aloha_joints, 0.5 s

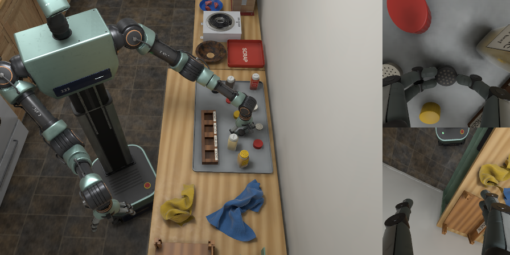R joints 46 -17 67 -13 -114 -83, 613 -99 1140, 0 0 -100, 0 100 0, 126, tips 0 -75 146, 12 74 147, -12 74 147. L joints 16 43 39 45 -69 48, 390 639 879, -1 -1 -100, -13 -99 1, 33, tips 0 26 129, 12 -23 131, -12 -24 131. Torso joints 916. Base. Camera 1083 -6 2309, -49 25 -83, 47 89 -1
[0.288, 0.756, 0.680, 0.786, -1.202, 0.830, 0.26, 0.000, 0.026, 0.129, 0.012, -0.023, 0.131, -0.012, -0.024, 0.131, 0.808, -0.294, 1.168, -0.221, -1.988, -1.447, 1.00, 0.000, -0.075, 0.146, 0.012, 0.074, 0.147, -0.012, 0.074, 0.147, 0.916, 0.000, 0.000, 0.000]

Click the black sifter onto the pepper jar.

[-0.188, 1.077, 1.300, 1.137, -1.256, 0.828, 0.14, 0.000, 0.019, 0.128, 0.012, -0.019, 0.129, -0.012, -0.017, 0.129, 0.809, -0.292, 1.165, -0.220, -1.986, -1.446, 1.00, 0.000, -0.075, 0.146, 0.012, 0.074, 0.147, -0.012, 0.074, 0.147, 0.916, 0.000, 0.000, 0.000]
